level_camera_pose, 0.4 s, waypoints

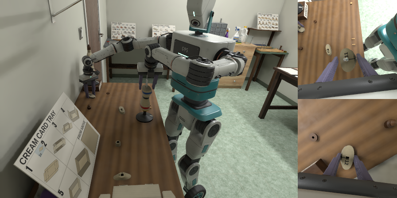R -388 654 1196, 0 100 0, -60 0 -80, 47. L 18 449 960, -6 92 39, 99 0 17, 67. Base. Camera 667, 3 48 88, 100 -7 0
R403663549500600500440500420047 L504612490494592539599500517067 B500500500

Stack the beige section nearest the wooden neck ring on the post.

R403660549500600500438500421036 L505611487494592539599500517071
